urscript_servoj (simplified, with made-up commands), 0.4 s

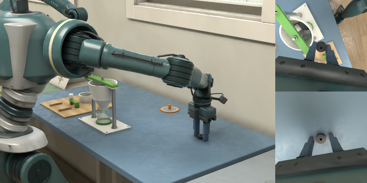R joints 70 57 -90 77 -97 71 -140, 493 -395 14, 0 0 -100, -33 -94 0, 44. L joints 126 25 -114 124 -66 66 124, 320 61 232, 0 -1 -100, -59 81 -1, 27. Torso joints 393. Base. Camera -858 -1261 658, 72 63 -28, 65 -76 -1
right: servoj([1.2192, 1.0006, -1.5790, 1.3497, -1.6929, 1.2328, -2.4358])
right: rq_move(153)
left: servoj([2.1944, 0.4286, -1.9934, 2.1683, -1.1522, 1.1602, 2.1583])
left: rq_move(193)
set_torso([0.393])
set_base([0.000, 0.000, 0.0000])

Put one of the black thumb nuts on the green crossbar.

left: servoj([2.2403, 0.4512, -2.0728, 2.0426, -1.0845, 1.1776, 2.5200])
left: rq_move(252)
set_base([0.000, 0.000, -0.0001])
